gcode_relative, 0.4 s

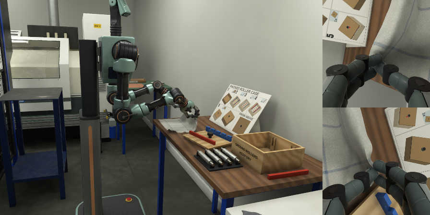R 520 -134 104, 70 36 -62, 71 -24 66, 0, tips 0 -7 146, 12 4 148, -12 4 148. L 538 117 105, 73 -42 -54, -63 -10 -77, 0, tips 0 6 145, 12 0 145, -12 -6 147. Base. Camera -140 -1494 525, 30 92 -24, 95 -30 3

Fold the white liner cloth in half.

T1 G91 G1 X-40.2 Y-0.1 Z2.2 A4.9 B-10.7 C-0.9 S0.0
T2 G91 G1 X-40.5 Y3.3 Z2.2 A-3.3 B-4.8 C0.1 S0.0
M100 (base) 0.3 0.0 0.0
